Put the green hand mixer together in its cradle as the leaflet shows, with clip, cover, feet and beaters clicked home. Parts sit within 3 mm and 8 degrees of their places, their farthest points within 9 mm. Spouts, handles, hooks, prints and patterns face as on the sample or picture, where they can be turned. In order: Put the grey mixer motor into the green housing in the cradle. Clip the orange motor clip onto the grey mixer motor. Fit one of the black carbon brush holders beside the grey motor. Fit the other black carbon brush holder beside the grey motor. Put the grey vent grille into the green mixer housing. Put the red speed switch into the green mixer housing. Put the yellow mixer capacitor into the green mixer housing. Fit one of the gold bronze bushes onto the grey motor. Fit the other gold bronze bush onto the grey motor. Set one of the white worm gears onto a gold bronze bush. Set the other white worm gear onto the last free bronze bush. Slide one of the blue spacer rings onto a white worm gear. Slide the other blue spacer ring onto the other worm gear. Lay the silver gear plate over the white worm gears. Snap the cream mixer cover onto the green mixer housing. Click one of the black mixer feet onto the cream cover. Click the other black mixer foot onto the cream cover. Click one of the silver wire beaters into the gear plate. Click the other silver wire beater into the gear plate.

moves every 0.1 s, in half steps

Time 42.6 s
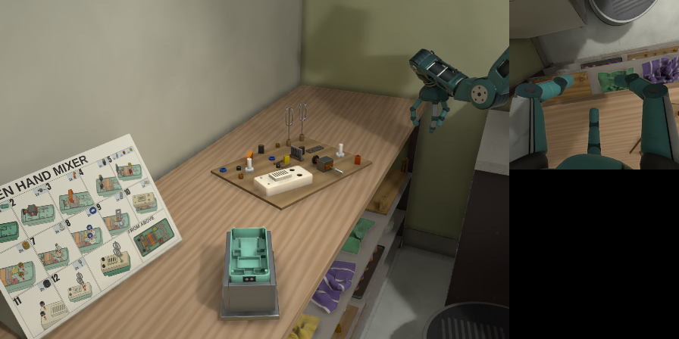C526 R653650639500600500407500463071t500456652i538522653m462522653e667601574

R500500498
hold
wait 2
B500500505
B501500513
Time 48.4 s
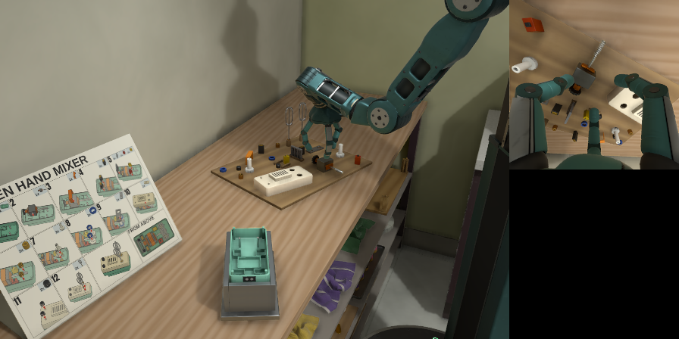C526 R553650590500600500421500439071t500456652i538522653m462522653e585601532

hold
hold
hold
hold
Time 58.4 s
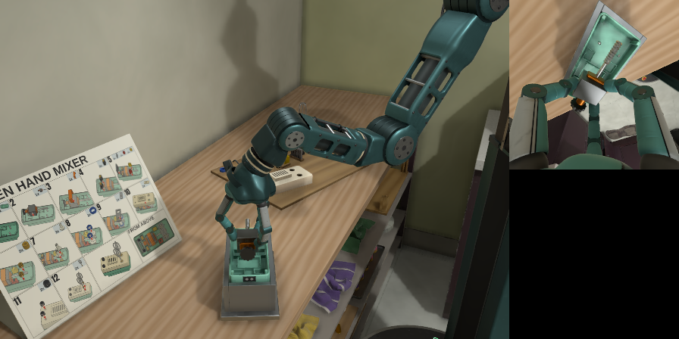C526 R497637451500600499600500502041t500464651i523513652m478513652e572597481

R500508502i469484481m530484482
Ri469484481m530484482
R502496502500500502500i469484481m530484482
Ri469484481m530484482
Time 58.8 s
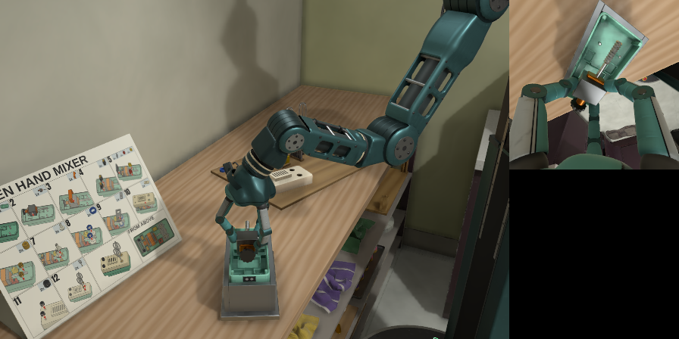C526 R497638452500600499600500503041t500464651i523513652m478513652e572598481

Ri469484481m530484482
Ri469485481m530484482
R500498500i469485481m530484482
R500502500i469485481m530484482
R502508498500500498500i469485481m530484482
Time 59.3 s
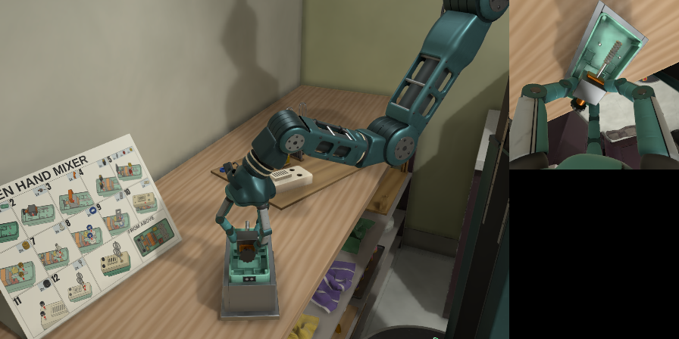C526 R497638452500600499600500503041t500464651i523513652m478513652e572598481

R504514500i469485481m530485482
R502516500i469485481m530485482
R502518502i469485481m530485482
R502520500i469485481m530485482
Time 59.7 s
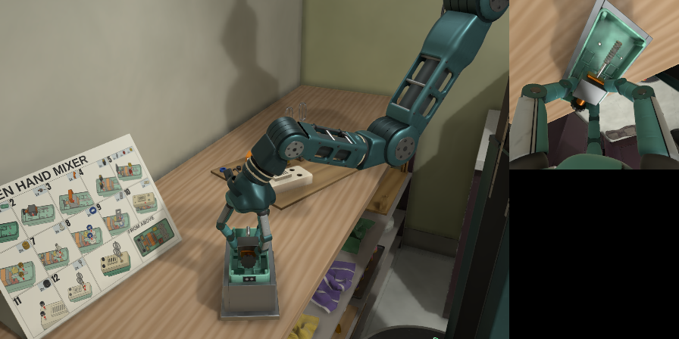C526 R498642451501600499600499503041t500464651i523513652m478513652e573598482

R502520500i469485481m530485482
R500518500i469485481m530485482
R500512500i469485481m530485482
Ri468485481m530485482
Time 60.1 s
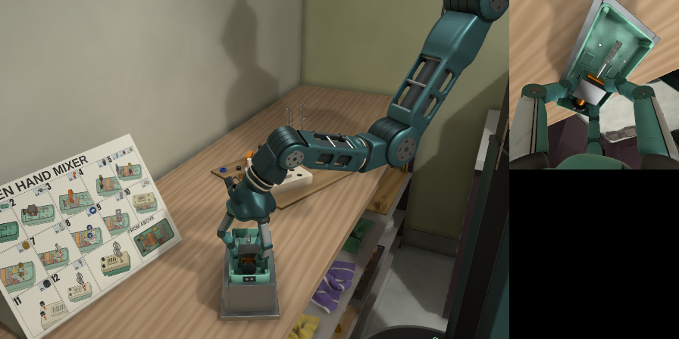C526 R498647451501600499600499503041t500464651i523513652m478513652e573599482

Ri468485481m530485482
Ri468485481m530485482
Rt500527489i468485481m530485482
Ri468485481m530485482
R500498502i468485481m530485482
R500500502i468485482m530485483
R500506500t500520492i475489487m524488488
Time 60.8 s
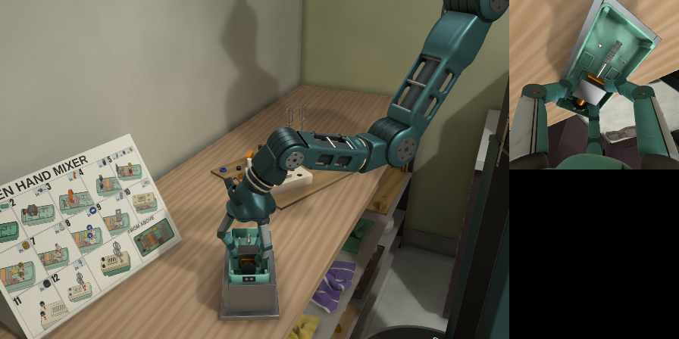C526 R498647451501600499600499503041t500465652i523513652m478513652e573599482

Rt500507498i491496497m508496497
R502500500t500499500i501500500m499500500
Rt500499500
Rt500499500i501501500m499501500
Rt500499500i501501500m499501500
Rt500495500i506504500m494504500
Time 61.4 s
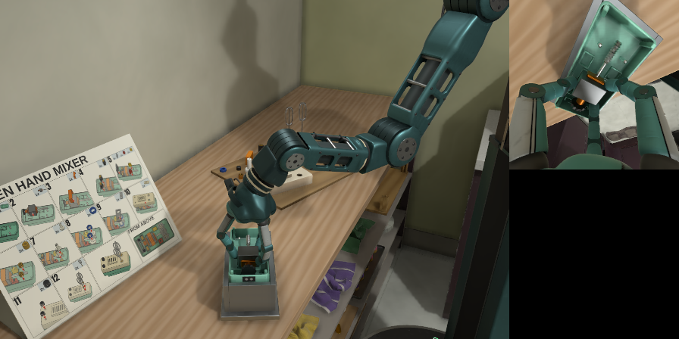C526 R498647451500600499600500503047t500461652i525514652m475514652e574599482

Rt500493501i511506500m488507500
Rm490506500
Rt500493501i505503500m494503500
hold
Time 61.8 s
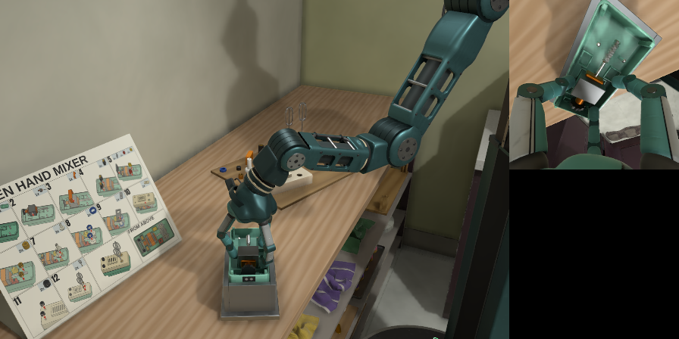C526 R498647451501600499600500503065t500458652i535520652m466520652e574599482

Rt500493500
Rt500492500
Rt500499501
Rt500504500i494496499m506496499
R496500500t500508499i490494497m511494497
R498488500t500505499i494496498m506496498
R498470504500504498500t500498500i504502500m496502500
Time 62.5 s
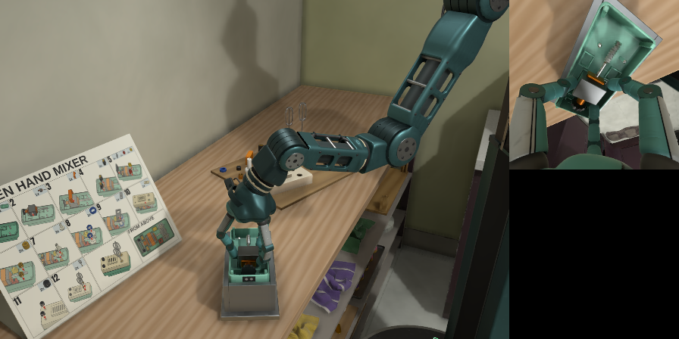C526 R498647451501600499600500503050t500463651i527516650m473515650e573599482

R497462518500516498500t500494501i511506502m489506502
R492464539500530496500t500493501m490506502
R488476561500548496500t500496501
R483486573502562496500
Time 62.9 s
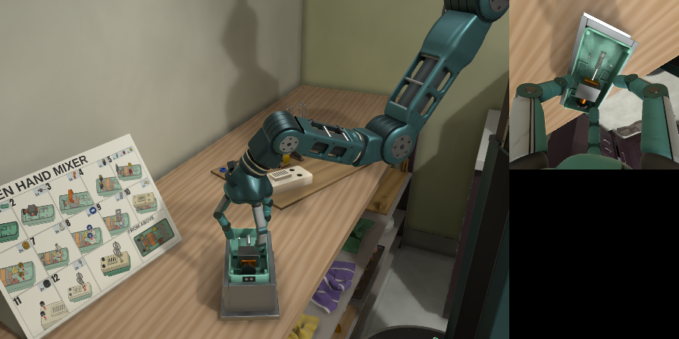C526 R496640459502600498598497482069t500456652i537521652m463521652e571597483

R481490581502568498500
R483490581502568500500
R489490579502568502500
R495490574500568502500
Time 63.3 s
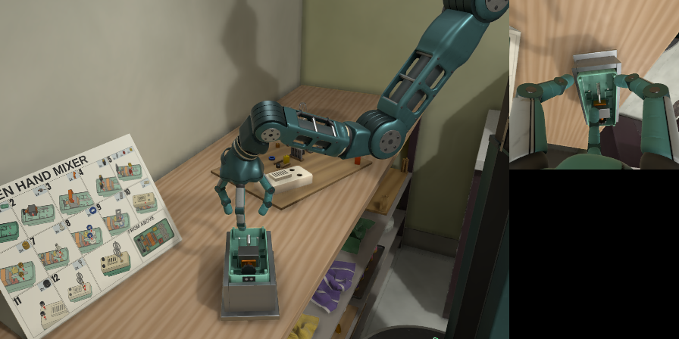C526 R493638473502600497582497442071t500456653i538522652m462522652e567596486

R499490572500570500500
R501490572500570500500
R502490568500568500500
R502492562500568500500
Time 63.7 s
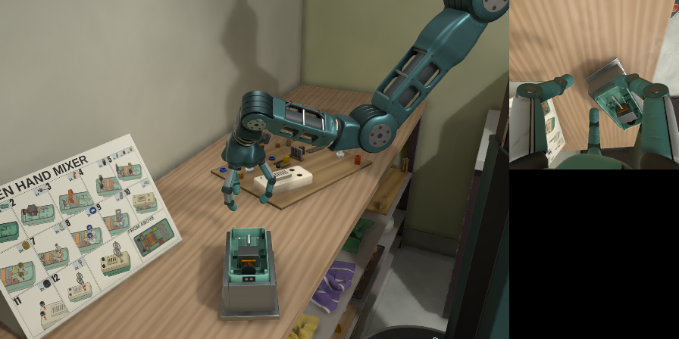C526 R493636490499600496538497408071t500456653i538522652m462522652e563594490

R493494555500568500500
R483496551498568502500
R469496546496568502500
R461496545496568502500
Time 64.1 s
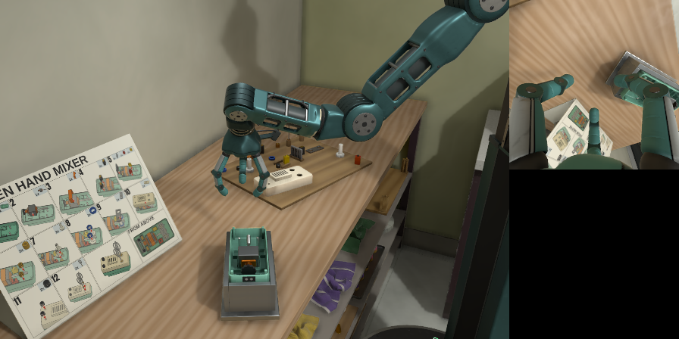C526 R490635501496600496490495401071t500456653i538522652m462522652e555588495

R455494543496568502500
R457494543498568502500
R463490542498570504500
R473490542496568506500
